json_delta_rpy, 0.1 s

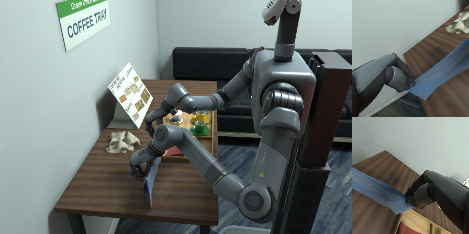R 535 -13 184, -1 5 -100, 100 3 0, 0, tips 17 38 124, 24 51 125, 6 51 125, -13 48 121. L 526 219 163, -1 -5 -100, -100 -3 1, 0, tips 16 -38 123, 24 -52 125, 6 -51 124, -13 -48 121. Base. Camera 260 1018 868, 15 -86 -49, -99 -16 -2

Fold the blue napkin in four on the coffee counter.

{"right": {"position": {"x": -4.7, "y": -0.4, "z": -1.2}, "rotation": {"roll": -0.3, "pitch": 0.0, "yaw": 0.2}}, "left": {"position": {"x": -5.3, "y": -1.0, "z": -5.1}}}
